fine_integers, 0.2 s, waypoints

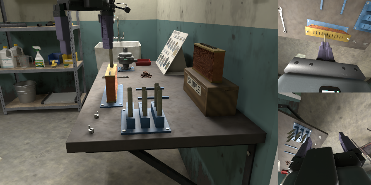R 463 2 315, 0 0 -100, 0 -100 0, 94. L 29 374 273, 0 0 -100, 77 -64 0, 2. Base. Camera 903 -254 374, -69 64 -33, 68 73 -2
46318,160,31456,31414,1,2,9400,2900,37426,27313,-28386,-13382,-1,231,0,0,0

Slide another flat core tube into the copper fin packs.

46314,154,31432,31416,1,2,9400,2900,37464,25743,-28385,-13370,-11,353,-4,-14,1
